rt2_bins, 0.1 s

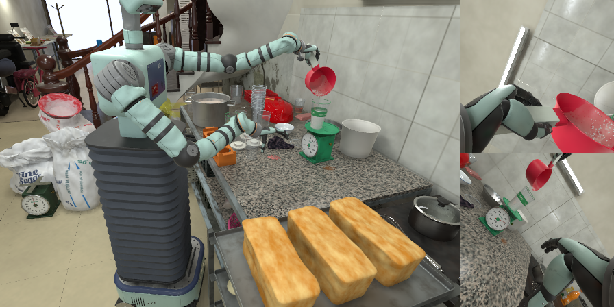R 563 33 226, 45 6 -89, 82 37 44, 81, tips 13 -23 96, 18 101 97, 3 101 98. L 748 395 532, 37 49 -79, -77 -31 -56, 27, tips 13 -18 105, 18 -57 105, 3 -58 105. Base. Camera 431 -1016 731, -5 88 -47, 100 7 3

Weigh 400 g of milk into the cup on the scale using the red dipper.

0 128 128 128 128 128 128 0 128 128 128 128 128 128 128 128 128 128 128 128 128 128 128 218 128 128 128 128 128 128 128 128 128 128 128 128
